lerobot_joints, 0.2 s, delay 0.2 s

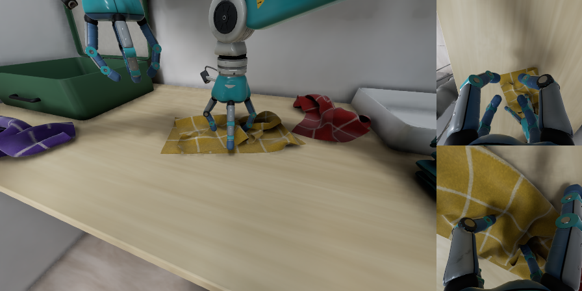R joints 89 16 -90 62 -86 73 -27, 512 -13 814, 0 0 -100, 0 -100 0, 62, tips 0 -38 123, 96 0 108, 0 38 123, -93 0 111. L joints 93 52 -82 99 -81 83 97, 473 172 949, 0 0 -100, 84 54 0, 43, tips 0 28 123, 29 0 123, 0 -28 123, -29 0 123. Torso joints 403. Base. Head 2 36. Camera 165 3 1010, 81 3 -59, 4 -100 0
{"right_j1.pos": 88.8, "right_j2.pos": 16.1, "right_j3.pos": -89.8, "right_j4.pos": 62.4, "right_j5.pos": -85.5, "right_j6.pos": 73.3, "right_j7.pos": -26.8, "right_grip.pos": 49, "right_thumb_x.pos": 0.0, "right_thumb_y.pos": -37.8, "right_thumb_z.pos": 123.3, "right_index_x.pos": 96.3, "right_index_y.pos": 0.0, "right_index_z.pos": 108.3, "right_middle_x.pos": 0.0, "right_middle_y.pos": 37.7, "right_middle_z.pos": 123.2, "right_ring_x.pos": -93.2, "right_ring_y.pos": 0.0, "right_ring_z.pos": 111.2, "left_j1.pos": 93.2, "left_j2.pos": 52.2, "left_j3.pos": -81.7, "left_j4.pos": 98.7, "left_j5.pos": -80.5, "left_j6.pos": 82.8, "left_j7.pos": 97.1, "left_grip.pos": 34, "left_thumb_x.pos": 0.0, "left_thumb_y.pos": 28.4, "left_thumb_z.pos": 123.3, "left_index_x.pos": 28.6, "left_index_y.pos": 0.0, "left_index_z.pos": 123.1, "left_middle_x.pos": 0.0, "left_middle_y.pos": -28.5, "left_middle_z.pos": 122.9, "left_ring_x.pos": -28.9, "left_ring_y.pos": 0.0, "left_ring_z.pos": 123.3, "t1.pos": 402.7, "forward.pos": 0.0, "left.pos": 0.0, "turn_left.pos": 0.0, "pan.pos": 2.0, "tilt.pos": 36.0}

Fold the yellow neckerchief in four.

{"right_j1.pos": 88.4, "right_j2.pos": 15.7, "right_j3.pos": -90.0, "right_j4.pos": 61.7, "right_j5.pos": -85.7, "right_j6.pos": 73.0, "right_j7.pos": -27.1, "right_grip.pos": 49, "right_thumb_x.pos": 0.0, "right_thumb_y.pos": -37.8, "right_thumb_z.pos": 122.5, "right_index_x.pos": 95.9, "right_index_y.pos": 0.0, "right_index_z.pos": 108.7, "right_middle_x.pos": 0.0, "right_middle_y.pos": 38.5, "right_middle_z.pos": 122.7, "right_ring_x.pos": -96.0, "right_ring_y.pos": 0.0, "right_ring_z.pos": 107.9, "left_j1.pos": 93.2, "left_j2.pos": 52.1, "left_j3.pos": -81.7, "left_j4.pos": 98.5, "left_j5.pos": -80.5, "left_j6.pos": 82.9, "left_j7.pos": 97.1, "left_grip.pos": 34, "left_thumb_x.pos": 0.0, "left_thumb_y.pos": 28.4, "left_thumb_z.pos": 123.3, "left_index_x.pos": 28.7, "left_index_y.pos": 0.0, "left_index_z.pos": 123.0, "left_middle_x.pos": 0.0, "left_middle_y.pos": -28.6, "left_middle_z.pos": 122.8, "left_ring_x.pos": -28.6, "left_ring_y.pos": 0.0, "left_ring_z.pos": 123.2, "t1.pos": 402.6, "forward.pos": 0.0, "left.pos": 0.0, "turn_left.pos": 0.0, "pan.pos": 2.0, "tilt.pos": 35.9}
